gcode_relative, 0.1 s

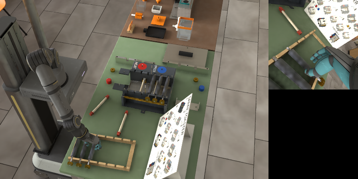R 368 -284 65, -21 -1 -98, 97 8 -21, 32, tips 13 17 105, 17 62 106, 4 61 106. Base. Camera 823 -992 1458, -19 61 -77, 96 26 -3

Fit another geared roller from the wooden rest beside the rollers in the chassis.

G4 P0
